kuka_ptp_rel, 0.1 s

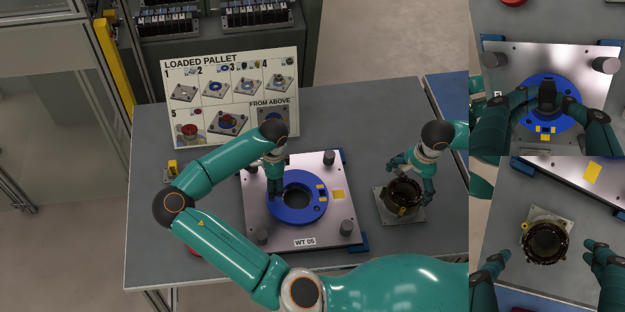R joints 109 68 -60 125 104 -96 59, 397 -137 126, 3 2 -100, 90 42 4, 114, tips 0 -66 146, 12 65 147, -12 65 146. L joints 122 83 -84 116 -70 88 59, 436 233 124, -4 -1 -100, 100 -1 -4, 20, tips 0 19 145, 12 -18 146, -12 -17 146. Torso joints 405. Base. Camera -207 332 1233, 56 0 -83, -9 -99 -6

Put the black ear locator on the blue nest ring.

L: PTP_REL {A1 -0.65, A2 -0.08, A3 -0.16, A4 0.27, A5 -0.57, A6 -0.62, A7 0.11}
L: GRIP(5.1)
